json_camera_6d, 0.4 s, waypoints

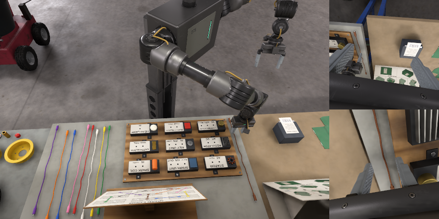R 417 123 1133, -1 61 79, -100 5 -4, 44. L 584 -251 1128, -4 85 53, 99 10 -7, 110. Base. Camera 1032, 0 -62 -79
{"right": {"position": [0.417, 0.123, 1.133], "rotation": [0.064, 0.788, -0.612, -0.998, 0.047, -0.044], "gripper": 0.044}, "left": {"position": [0.584, -0.251, 1.128], "rotation": [0.110, -0.522, 0.846, 0.993, 0.096, -0.070], "gripper": 0.110}, "base": [0.000, 0.000, 0.000]}

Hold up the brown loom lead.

{"right": {"position": [0.417, 0.123, 1.132], "rotation": [0.064, 0.788, -0.612, -0.998, 0.047, -0.044], "gripper": 0.022}, "left": {"position": [0.584, -0.251, 1.128], "rotation": [0.110, -0.522, 0.846, 0.993, 0.096, -0.070], "gripper": 0.110}, "base": [0.000, 0.000, 0.000]}
